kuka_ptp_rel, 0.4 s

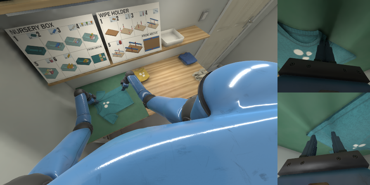R joints -5 27 59 21 -75 -67, 629 -89 43, 17 36 -92, -93 37 -3, 44. L joints 3 27 57 12 -84 -87, 593 199 17, 3 -21 -98, 99 14 0, 4. Torso joints 767. Base. Camera 89 -27 856, 45 -20 -87, -41 -91 0

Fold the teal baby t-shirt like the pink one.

R: PTP_REL {A1 -0.71, A2 -3.86, A3 6.04, A4 -1.75, A5 3.62, A6 17.00}
L: GRIP(0.0)
